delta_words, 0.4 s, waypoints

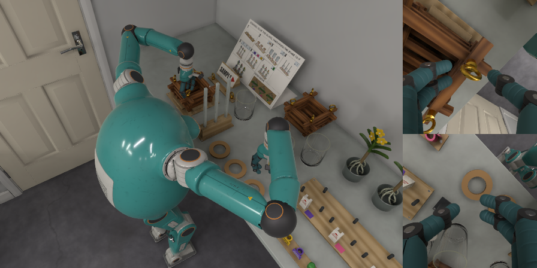R 245 971 619, 0 100 -1, -97 0 23, 25, tips 0 -22 146, 12 21 147, -12 20 146. L -61 1041 1111, -1 100 0, -40 0 -91, 46, tips 0 32 146, 12 -31 146, -12 -31 147. Base. Camera 1178, 1 78 63, 100 -1 0

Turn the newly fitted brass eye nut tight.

R right 1 down 1 away 1 tipright 1 close 1t500501500i500500500m500500500 L near 4 ccw 52 close 1t500501500i500500500m500500500 B500500500
